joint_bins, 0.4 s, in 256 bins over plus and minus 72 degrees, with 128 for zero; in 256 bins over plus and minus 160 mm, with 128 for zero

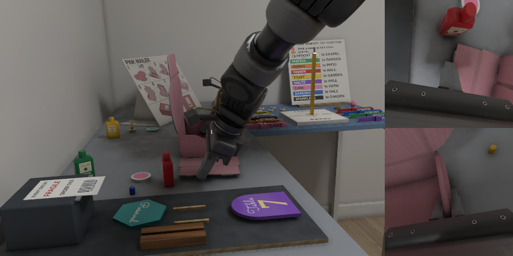R joints 37 24 -84 76 -4 -44 78, 563 -136 27, 60 14 -79, 22 -97 0, 10. L joints 36 41 -87 91 -13 -43 116, 475 241 21, 47 -12 -87, 22 -94 25, 0. Torso joints 945. Base. Camera 298 918 305, 27 -93 -25, -96 -27 -5

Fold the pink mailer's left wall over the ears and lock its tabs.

128 128 128 128 128 128 128 19 121 136 129 125 149 162 126 0 128 128 128 128
